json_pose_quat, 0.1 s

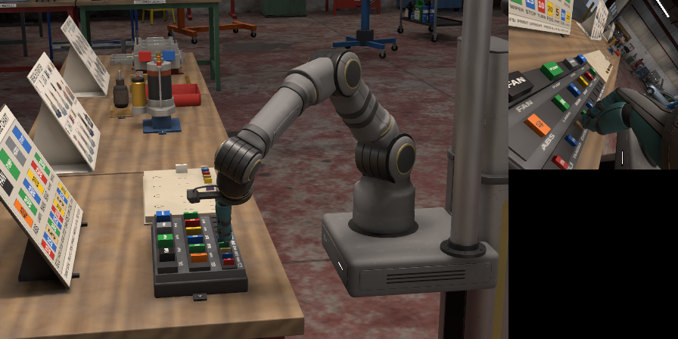R 417 203 60, 0 -7 -100, 1 -100 7, 0, tips 13 35 105, 20 43 106, 6 44 105. Base. Camera 534 1672 628, -11 -95 -29, -99 12 -1
{"arm": {"position": [0.417, 0.203, 0.060], "rotation": [0.037, 0.999, 0.006, -0.001], "gripper": 0.000, "thumb": [0.013, 0.035, 0.105], "index": [0.020, 0.043, 0.106], "middle": [0.006, 0.044, 0.105]}, "base": [0.000, 0.000, 0.000]}

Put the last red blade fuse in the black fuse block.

{"arm": {"position": [0.417, 0.173, 0.071], "gripper": 0.013, "thumb": [0.013, 0.026, 0.105], "index": [0.020, 0.052, 0.106], "middle": [0.006, 0.053, 0.105]}, "base": [0.000, 0.000, -0.001]}
